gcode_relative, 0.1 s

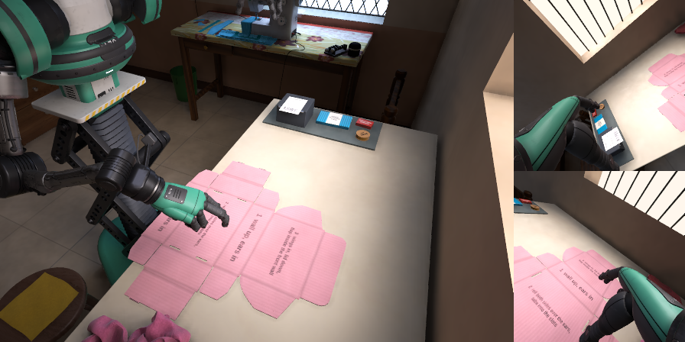R 495 -241 136, 4 22 -97, 96 26 9, 96, tips 15 -12 123, 24 105 124, 6 106 125, -10 40 66, -21 39 60. L 403 292 432, 0 0 -100, -100 0 0, 96, tips 15 12 123, 23 -106 124, 6 -106 125, -10 -40 66, -21 -39 60. Base. Camera 805 -620 697, -30 69 -66, 92 40 0

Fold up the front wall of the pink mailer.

T1 G91 G1 X-12.2 Y-15.5 Z-8.7 A-1.4 B-0.7 C-0.6 S96.0
